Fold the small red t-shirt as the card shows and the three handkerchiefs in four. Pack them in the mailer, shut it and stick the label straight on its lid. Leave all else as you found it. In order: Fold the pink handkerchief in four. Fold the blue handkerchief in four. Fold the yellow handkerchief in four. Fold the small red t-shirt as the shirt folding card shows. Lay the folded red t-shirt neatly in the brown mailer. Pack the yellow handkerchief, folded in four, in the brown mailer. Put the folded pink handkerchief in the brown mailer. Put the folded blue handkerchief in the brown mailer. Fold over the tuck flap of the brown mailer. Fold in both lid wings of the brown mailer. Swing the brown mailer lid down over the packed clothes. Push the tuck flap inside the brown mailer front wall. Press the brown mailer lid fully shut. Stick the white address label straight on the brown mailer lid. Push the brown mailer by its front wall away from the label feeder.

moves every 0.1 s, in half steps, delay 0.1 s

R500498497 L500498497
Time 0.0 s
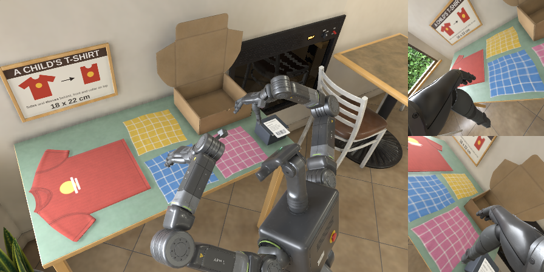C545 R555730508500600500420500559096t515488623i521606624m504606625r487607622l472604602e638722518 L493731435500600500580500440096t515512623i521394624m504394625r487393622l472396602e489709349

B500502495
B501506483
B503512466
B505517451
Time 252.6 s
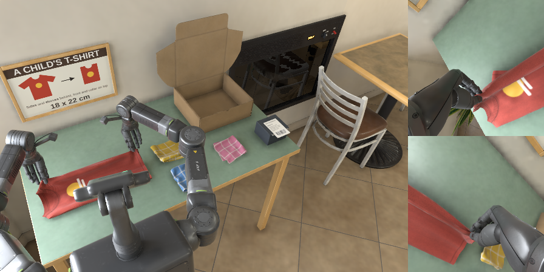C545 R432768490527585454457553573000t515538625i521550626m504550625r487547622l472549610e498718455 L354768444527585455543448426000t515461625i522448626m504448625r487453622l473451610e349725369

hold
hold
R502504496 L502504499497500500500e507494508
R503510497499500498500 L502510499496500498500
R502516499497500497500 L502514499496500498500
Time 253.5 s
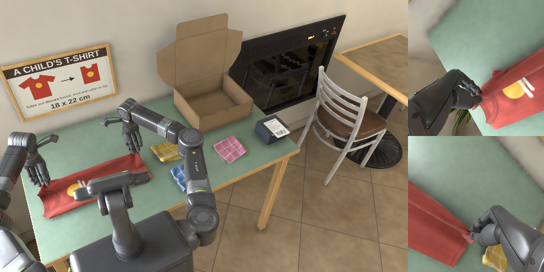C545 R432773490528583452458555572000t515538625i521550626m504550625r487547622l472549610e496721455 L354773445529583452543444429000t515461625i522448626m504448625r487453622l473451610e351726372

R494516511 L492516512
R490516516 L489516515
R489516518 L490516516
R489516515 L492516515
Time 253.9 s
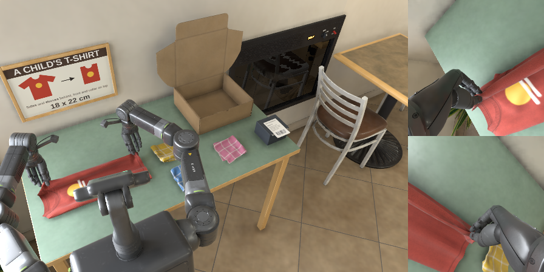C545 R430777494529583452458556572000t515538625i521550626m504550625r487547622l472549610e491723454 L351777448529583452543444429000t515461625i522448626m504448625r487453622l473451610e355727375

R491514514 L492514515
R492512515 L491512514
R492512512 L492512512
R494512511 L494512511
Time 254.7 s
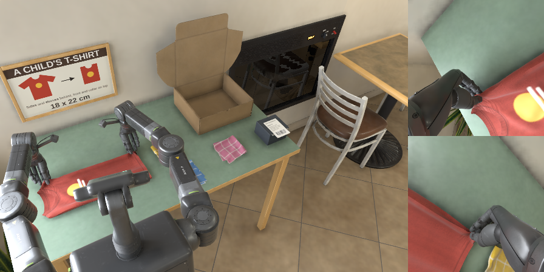C545 R426783500529583452458556572000t515538625i521550626m504550625r487547622l472549610e478726450 L348783454529583452543444429000t515461625i522448626m504448625r487453622l473451610e366728384

R500498497
hold
hold
hold
hold
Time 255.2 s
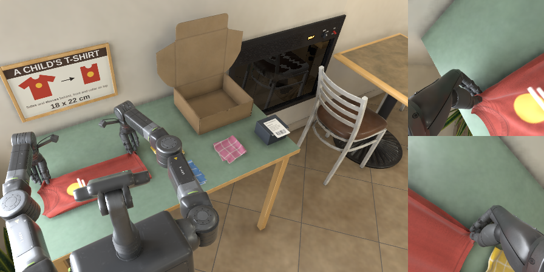C545 R426783500529583452458556572000t515538625i521550626m504550625r487547622l472549610e477726450 L348783455529583452543444429000t515461625i522448626m504448625r487453622l473451610e366728385

R505498496 L503498495
L503498492
R503496495
hold
hold
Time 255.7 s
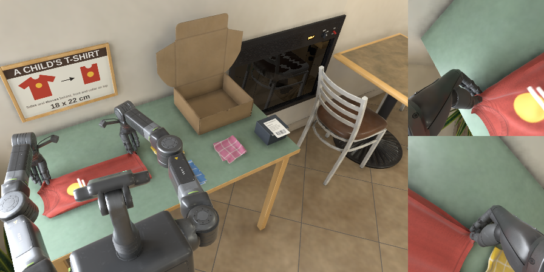C545 R426783500529583452458556572000t515538625i521550626m504550625r487547622l472549610e478726450 L348783454529583452543444429000t515461625i522448626m504448625r487453622l473451610e365728384

hold
Rt502517494i499491497m500497498r500501500l500501500 Lt502481493i498511496m500504498r500499500l499499500
Rt501508497i500501500m500504499r500507500l498506500 Lt501491496i498502498m500498499r500492500l499495500
Rt500497499i500509500m500511500r499516502l500513500 Lt500504498i499493499m500491500r500488500l499489500
Rt500493500i500512500m500512500r500511500l501515500 Lt500508499i499489500m500489500r500486500l500486500
Rt500490501i499512499r501507499l501510500 Lt501509500i500488499m500491501r500490500l500489500
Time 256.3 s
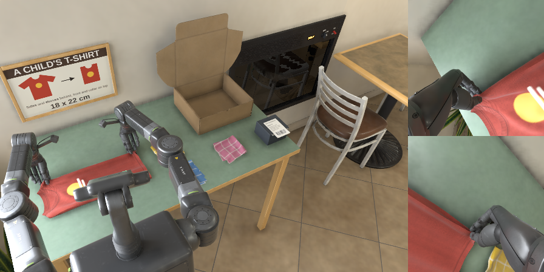C545 R426783500529583452458556572003t515538624i521555626m504557625r487558623l471558610e478726450 L348783454529583452543444429003t515462624i521446626m504443625r487444622l472443610e365728384

Rt500494500i500507499r501504499
Rt500498500i500502500 Lt500502500i500497500m500499500
Ll501499500
Li500501500
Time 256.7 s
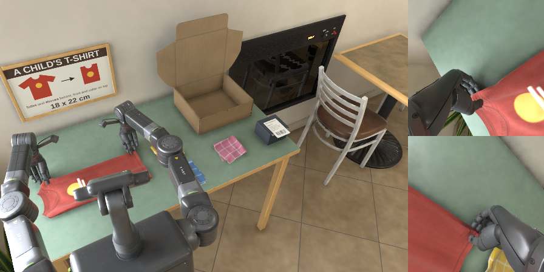C545 R426783500529583452458556572018t515530624i521563626m504563625r488564622l472565610e478726450 L348783454529583452543444429018t515470624i521436626m504437625r487436622l473435610e365728384

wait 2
R500496500503500503500t500499500i500501500m500501500r500501500l501501500 L502494499501500502500i500499500m500499500r500499500l500499500
R498492504505498503500t500498500i500502500m500502500r500502500l501503500 L498490501505502503500t500502500i500498500m500498500r500498500l500498500
R498488504507498505500 L498488504510502505500
R497486503511500506500t500498500i500502500m500502500r500502500 L497486503511500506500t500503500i500498500m500498500r500497500l500497500
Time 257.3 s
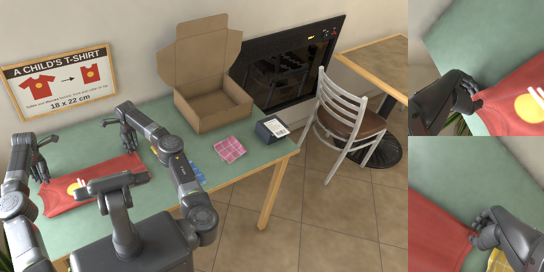C545 R426783501528585454457553573020t515529624i521565626m504564625r488565622l473567610e480726451 L347782455527585454543447427020t515471624i521435625m504435625r487435622l473433610e363728382

R498482501512500508500t500498500i500502500m500502500r500502500l500502500 L497482503511500506500
R500480500512498508500t500498500i500502500m500502500r500502500e535486510 L498478501514502507500t500502500i500497500m500497500r500497500l500497500
R499476496513492512500t500497500i500503500m500503500r500503500l500503500 L502474499517508507500t500502500
R501472492516486515500i500502500r500502500 L503472497521516506500t500502500i500498500m500498500r500498500l500498500
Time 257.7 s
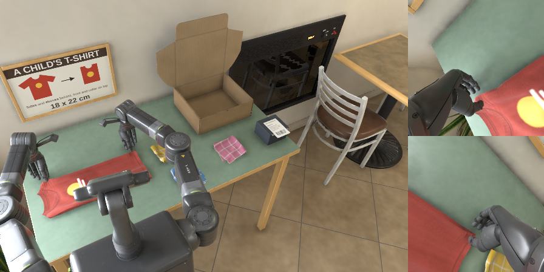C545 R425779502523590462453544576025t515527624i521567626m504567625r488568622l473569610e489723453 L347779457522590462545456422026t515473624i521433625m504433625r487432622l473430610e356727376

R503466482516478518500t500496500i500503500m500503500r500503500l500504500 L507468496522524504500t500503500i500497500m500497500r500497500l500497500
R503464476516472518500t500498500l500502500 L512464495524528506500e463494458
R503460470516472518500t501496500i500503500m500504500r500503500l500503500 L515460495525528505500t500504500i500496500m500496500r500497500l500496500
R504458465516472518500t501498500m500502500 L516458494524526503500i500498500m500498500l500498500
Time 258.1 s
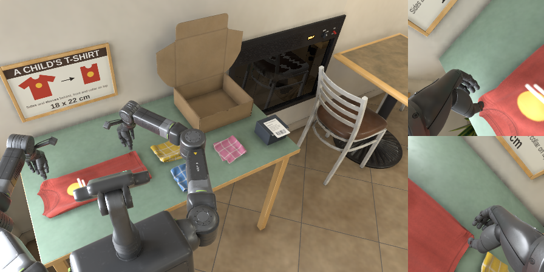C545 R424773499516596477435528571032t514524624i521570626m504570625r488571622l473573610e504721456 L348772457512596474531472409032t515476624i521429625m504429625r487429622l473427610e348726367

R506458461513474518500t500496500i500503500m500503500r500503500l500504500 L515460493521524503500t500504500i500497500m500497500r500497500l500497500
R506460461510478515500t500498500l500502500 L515464493518522503500
R505464466510482512500t500497500i500503500m500503500r500503500l500503500 L513466494515520502500t501503500i500498500m500497500r500497500l500497500
R503470470508484509500 L513472494513516502500
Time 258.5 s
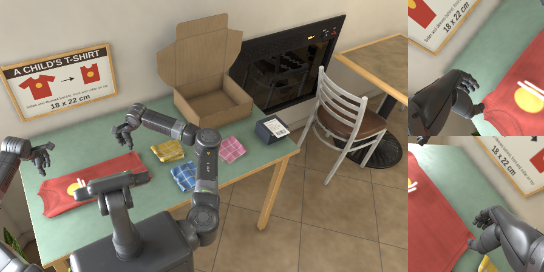C545 R425765492508599489421513560038t515520624i521573626m504574625r487574622l473576610e515721456 L351764456506599488515487402039t514480624i521426625m504426625r487426622l473424610e343726361

R503482482502490506500 L507482496508510501500i500499500m500499500
hold
R502498499500500500500 L502498499500500500500
hold
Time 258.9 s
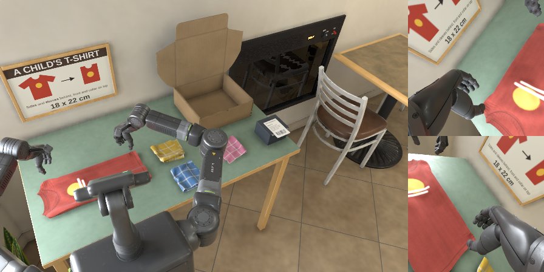C545 R425762489504600492417508556042t515519624i521575626m504575625r487576622l473578610e518721455 L352762456505600492509492401042t515482624i521425626m504425625r487424622l473422610e342727359

hold
hold
hold
R500498500 L499498498
L497498500
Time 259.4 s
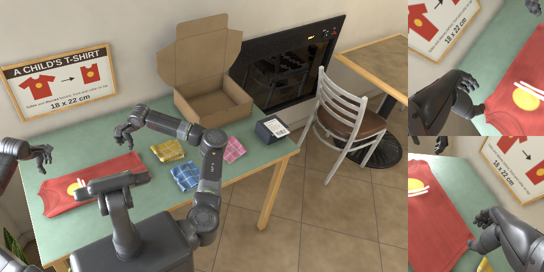C545 R425762489505600492417508556042t515519624i521575626m504575625r487576622l473578610e518720455 L352762456505600492509491401042t515482624i521425626m504425625r487424622l473422610e342726359

R499498498
hold
hold
hold
R495498494501494502500 L512498490501506502500
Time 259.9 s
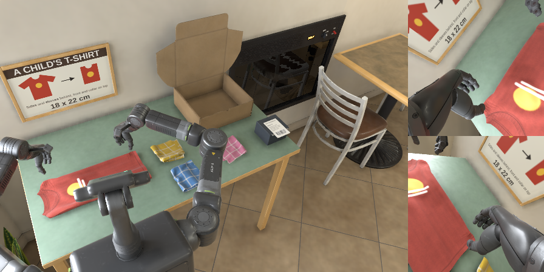C545 R425762489505600492418508556042t515519624i521575626m504575625r487576622l473578610e517721455 L352762456505600492509491401042t515482624i521425626m504425625r487424622l473422610e342726359

R488498492501486502500t500499500i500501500m500501500r500501500 L523498480503514500500i500499500m500499500l500499500
R484498490501482502500 L530498474503518500500
R482498489501480502500t500499500l500501499e487500501 L532498472503520500500t500501500i500499500r500499500
R482498489503478503500t500499500 L536498471503522500500
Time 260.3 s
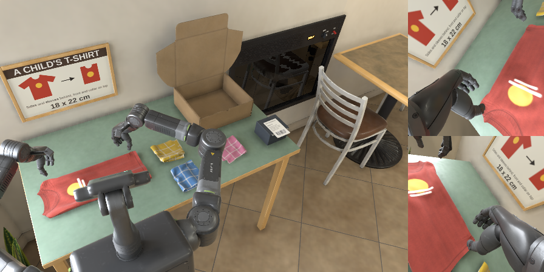C545 R422762488504600493412507547043t515518624i521576626m504576625r487577622l473578610e515721456 L356762452503600493499493400043t515482624i521424626m504424625r487424622l472422610e340728355

R480498489503476503500t500499500i500501500m500501500r500501500l500502500 L540498470503524500500t500502500i500499500m500499500r500499500l500499500
R478498487503474503500t500499500 L543498470503526500500
R477500486503472503500t500498500i500502500m500502500r500502500 L544500472503528500500i500498500m500499500r500498500l500498500e494502487
R476500484503470503500i500501500m500501500 L544500472503530500500t500501500m500499500
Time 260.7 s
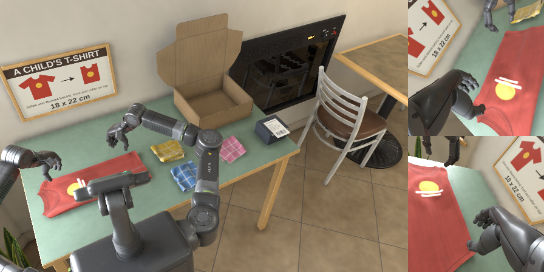C545 R418762486503600496405504530045t515517624i521577626m504577625r487577622l472580609e512723456 L365762447502600495481495402045t515483624i521423626m504423625r487423622l472421610e338729351

R473500481501470504500i500501500m500501500l500501500 L549500474504530502500t500502500m500499500
R471500482501468504500i500501500 L548502476506532500500m500499500
R471500482503468503500t500499500i500502500m500501500r500501500l500502500 L548502482504532499500i500499500m500498500r501499500l500499500
R473502481503468503500m500501500 L546500486503532500500
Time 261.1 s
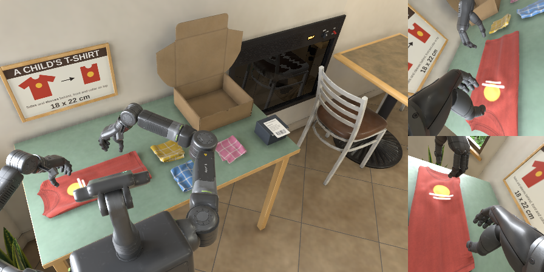C545 R412762483501600498400502507048t515516624i521578626m504578625r487579622l472581609e505725456 L375763442500600498459498409048t515485624i521422625m504422625r487421622l472419610e338731350

R470502478504468505500t500499500 L547502491503534500500m500499500r500499500
R468504478503470503500 L550504496503532500500
R465506478500472500500 L555508502502528499500
R462510475500472500500e448502492 L558512508500526500500
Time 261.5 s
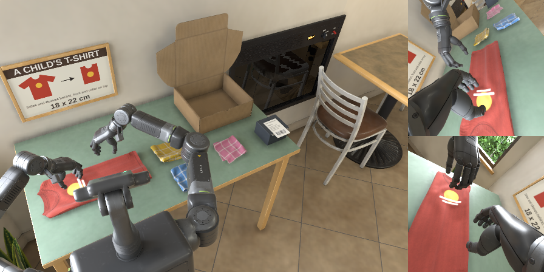C545 R404764479500600500401500484049t515515624i521579626m504579625r487579622l472582609e497727455 L385764441500600500438500421049t515485624i521421625m504421625r487420622l472419610e340734354

R461514473500474500500 L559516510500526500500
R462516475500476500500 L557518511500526500500
R466520476500476500500 L553520512500524500500e526508539
R472522480501476502500 L545522512500524500500e525506534
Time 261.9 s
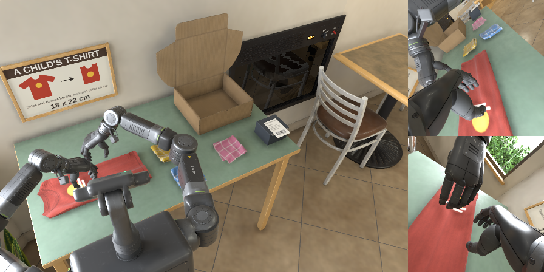C545 R396767474500600500406500466049t515515624i521579626m504579625r487579622l472582609e486728453 L397768443500600500424500435049t515485624i521421625m504421625r487420622l472419610e345736362

R477522483500478500500 L536522508500522500500
R485524486500480500500 L527522506500518500500
R492524491500484500500 L517524504500514500500
R496526495 L510528502500508500500
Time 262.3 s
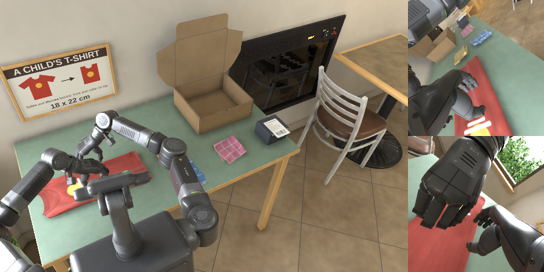C545 R392773471500600500413500451050t515515624i521579626m504579625r487579622l472582609e478731450 L404773445500600500415500447049t515485624i521421625m504421625r487420622l472419610e349739367

R496528495 L506530500
R499530496 L503530500
R499530496 L503530500
R500528497 L502528499
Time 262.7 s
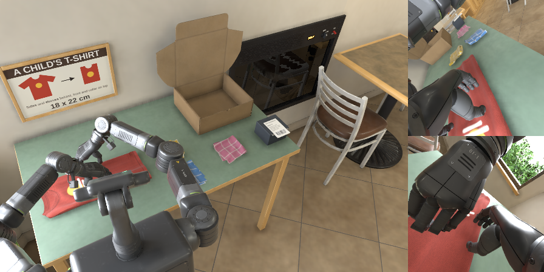C545 R391779470500600500414500449050t515515624i521579626m504579625r487579622l472582609e477734449 L405780446500600500414500449049t515485624i521421625m504421625r487420622l472419610e350742367

R502524499 L502524499
R502512499 L502514499
hold
hold
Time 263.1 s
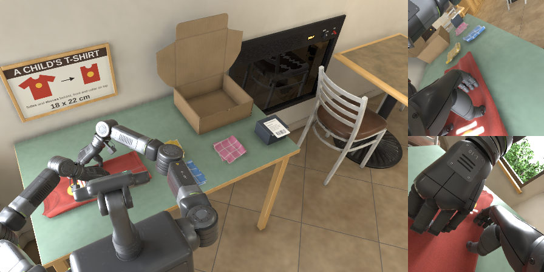C545 R390784470500600499414500449050t515515624i521579626m504579625r487579622l472582609e477736448 L405784446500600500414500449049t515485624i521421625m504421625r487420622l472419610e350744366

hold
hold
R502502499 L502500499
R502504499 L502502499
R500504497 L502504499
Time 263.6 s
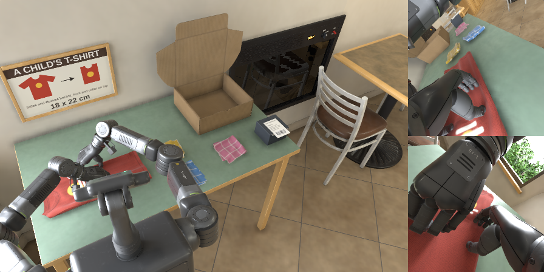C545 R390785470500600500414500449050t515515624i521579626m504579625r487579622l472582609e477737448 L405785446500600500414500449049t515485624i521421625m504421625r487420622l472419610e350744366

R502504499 L502506499
R502506499 L500506497
R502506499 L500506497
R502506499
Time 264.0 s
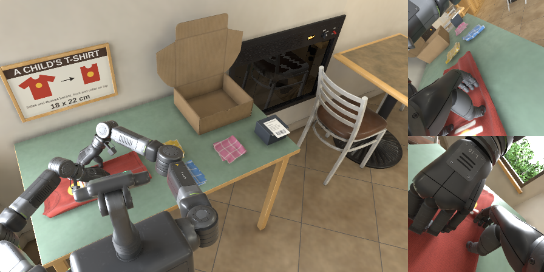C545 R390785470499600500414499449050t515514624i521580626m504579625r487579622l472582609e477737448 L405785446500600500414500449049t515485624i521421625m504421625r487420622l472419610e350745366

Rm500501501 L500506500i499499500
Rt501500500
R502506499m500502501 L500508497
Ri499500500
Lt500500501i500498500
hold
R504506499502500499500m500503501
